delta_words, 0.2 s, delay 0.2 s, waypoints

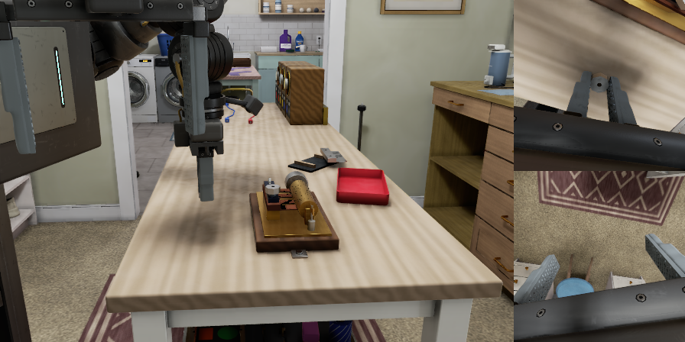R -104 67 329, 0 100 0, 89 0 46, 110. L -83 247 688, 0 100 0, 21 0 -98, 22. Camera 307, 0 30 95, 100 0 0

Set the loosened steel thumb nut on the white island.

R right 0 L down 34 cw 26 close 7
